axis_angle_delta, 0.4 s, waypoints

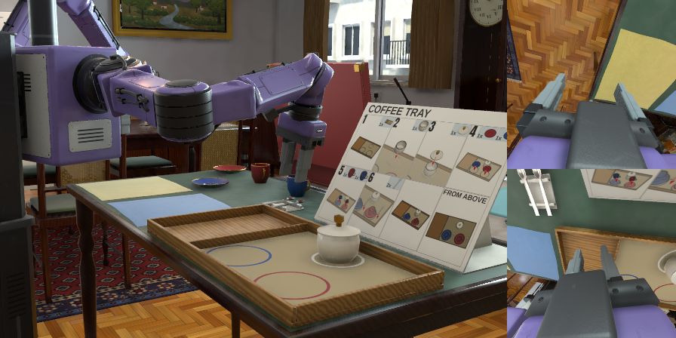R 316 -502 123, 2 21 -98, -11 -97 -21, 34. L 460 280 154, 0 0 -100, -26 -97 0, 94. Base. Camera -695 -1225 342, 76 63 -17, 64 -77 0

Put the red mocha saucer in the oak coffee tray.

right position: 9.2 13.1 0.0; rotation: 0.60 -0.12 -0.79 13.8
left position: 0.0 0.0 0.0
base: 0.0 0.0 0.0
